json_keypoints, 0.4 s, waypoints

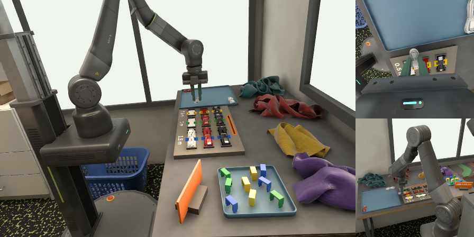R 501 170 70, 0 1 -100, 99 -11 0, 18. Base. Camera 510 -841 433, -10 90 -41, 99 6 -11
{"arm": {"points": [499.9, 169.3, 189.9, 481.6, 172.1, 69.8, 519.4, 167.9, 70.0]}, "base": [0.0, 0.0, 0.000]}

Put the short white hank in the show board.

{"arm": {"points": [473.1, 121.6, 182.0, 463.1, 121.5, 62.0, 483.1, 121.4, 62.0]}, "base": [-0.1, 0.0, 0.000]}
